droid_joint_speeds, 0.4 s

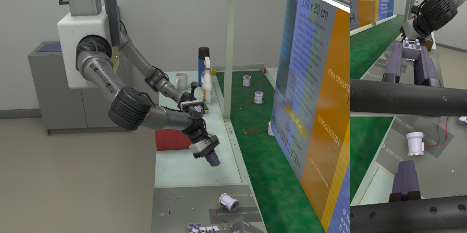R joints 79 67 -115 114 30 -65 -57, 476 -416 940, 48 -32 -82, -72 -67 -17, 0. L joints 33 11 -68 92 -25 13 -119, 434 -180 1028, 20 -96 19, -98 -21 0, 21. Torso joints 441. Base. Camera 327 -1498 1712, 1 88 -47, 100 -3 -4

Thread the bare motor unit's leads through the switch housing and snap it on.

[-0.06, -0.36, 0.03, -1.16, 1.73, 0.44, -1.32, 0.55, 0.00, 0.00, 0.00, 0.00, 0.00, 0.00, 0.00, 1.00, 0.000, 0.000, 0.000, 0.000]
